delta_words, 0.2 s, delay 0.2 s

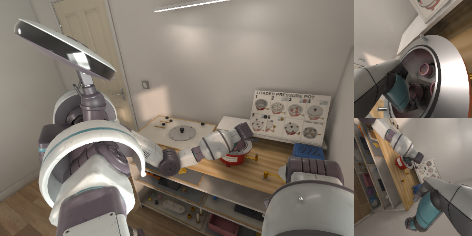R 338 503 357, 46 89 -6, 11 1 99, 34, tips 21 21 153, 21 96 155, 9 54 93. L 250 761 925, -36 93 -1, 3 0 -100, 25, tips 21 -26 153, 23 -86 155, 9 -55 80. Base. Camera 1640, -5 46 88, 100 10 0

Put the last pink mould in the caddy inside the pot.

R right 0t500500500i500500500m500500499 L down 7 near 1 close 15t500493499i501507499m500500501 B500500500
